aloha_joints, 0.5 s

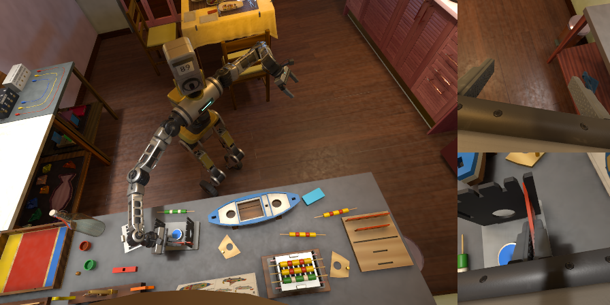R joints 36 78 -29 47 -61 80 -82, 430 -611 97, 51 43 -75, 65 -76 1, 4. L joints 96 83 -67 128 -110 93 60, 425 378 285, 64 23 -73, 34 -94 0, 110. Torso joints 404. Base. Camera 873 -492 1226, -43 31 -85, 75 64 -15
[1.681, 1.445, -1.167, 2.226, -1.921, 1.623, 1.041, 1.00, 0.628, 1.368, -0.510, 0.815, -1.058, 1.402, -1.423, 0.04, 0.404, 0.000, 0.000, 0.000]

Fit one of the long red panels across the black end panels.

[1.682, 1.445, -1.167, 2.225, -1.921, 1.623, 1.041, 1.00, 0.628, 1.365, -0.512, 0.814, -1.061, 1.403, -1.421, 0.22, 0.404, 0.000, 0.000, 0.000]
